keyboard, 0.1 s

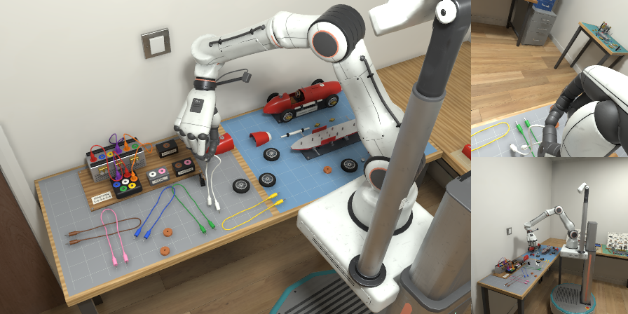R -79 1053 1003, 13 99 -10, -39 -4 -92, 0, tips 25 58 154, 27 75 156, 10 64 89, -15 61 79, -31 59 72. Base. Camera 1269, -1 73 69, 100 1 0

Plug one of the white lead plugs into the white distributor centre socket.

> a12 f12 s4 q2
